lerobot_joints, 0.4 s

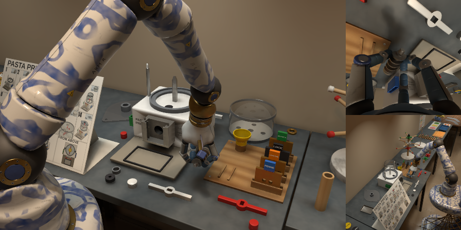R joints 48 40 12 108 11 29 -123, 461 -240 71, 19 14 -97, 24 95 18, 16, tips 0 -35 145, 5 4 146, -5 4 145. Torso joints 570. Base. Camera -327 -366 654, 85 20 -48, 22 -98 -2
{"j1.pos": 47.8, "j2.pos": 39.9, "j3.pos": 12.4, "j4.pos": 108.0, "j5.pos": 10.9, "j6.pos": 29.4, "j7.pos": -122.7, "grip.pos": 11, "thumb_x.pos": 0.0, "thumb_y.pos": -34.8, "thumb_z.pos": 145.5, "index_x.pos": 4.6, "index_y.pos": 4.4, "index_z.pos": 145.8, "middle_x.pos": -5.1, "middle_y.pos": 4.1, "middle_z.pos": 144.8, "t1.pos": 569.8, "forward.pos": 0.0, "left.pos": 0.0, "turn_left.pos": 0.0}

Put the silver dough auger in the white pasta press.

{"j1.pos": 57.8, "j2.pos": 37.6, "j3.pos": 26.6, "j4.pos": 119.1, "j5.pos": 24.3, "j6.pos": 27.7, "j7.pos": -131.7, "grip.pos": 20, "thumb_x.pos": 0.0, "thumb_y.pos": -6.5, "thumb_z.pos": 133.9, "index_x.pos": -27.2, "index_y.pos": -15.6, "index_z.pos": 114.1, "middle_x.pos": 25.1, "middle_y.pos": -14.6, "middle_z.pos": 115.0, "t1.pos": 570.3, "forward.pos": 0.0, "left.pos": 0.0, "turn_left.pos": 0.0}
